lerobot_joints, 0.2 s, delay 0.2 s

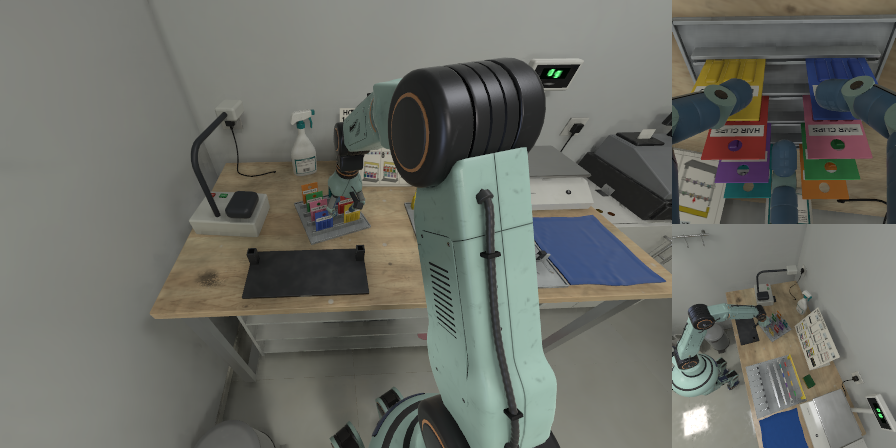R joints 16 21 94 5 44 -69, 529 -150 123, 21 -4 -98, 64 76 11, 45, tips 0 -31 147, 26 15 146, -26 15 146. Torso joints 256. Base. Camera 43 167 626, 60 -37 -71, -52 -85 0
{"j1.pos": 16.4, "j2.pos": 20.8, "j3.pos": 94.1, "j4.pos": 5.3, "j5.pos": 44.4, "j6.pos": -68.7, "grip.pos": 32, "thumb_x.pos": 0.0, "thumb_y.pos": -30.7, "thumb_z.pos": 146.6, "index_x.pos": 26.3, "index_y.pos": 15.4, "index_z.pos": 146.4, "middle_x.pos": -26.3, "middle_y.pos": 15.4, "middle_z.pos": 146.4, "t1.pos": 255.7, "forward.pos": 0.0, "left.pos": 0.0, "turn_left.pos": 0.0}

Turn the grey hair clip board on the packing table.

{"j1.pos": 16.0, "j2.pos": 23.4, "j3.pos": 94.3, "j4.pos": 4.9, "j5.pos": 41.7, "j6.pos": -68.7, "grip.pos": 32, "thumb_x.pos": 0.0, "thumb_y.pos": -30.9, "thumb_z.pos": 146.7, "index_x.pos": 26.5, "index_y.pos": 15.7, "index_z.pos": 146.5, "middle_x.pos": -26.5, "middle_y.pos": 15.7, "middle_z.pos": 146.5, "t1.pos": 255.6, "forward.pos": 0.1, "left.pos": -0.2, "turn_left.pos": 0.0}
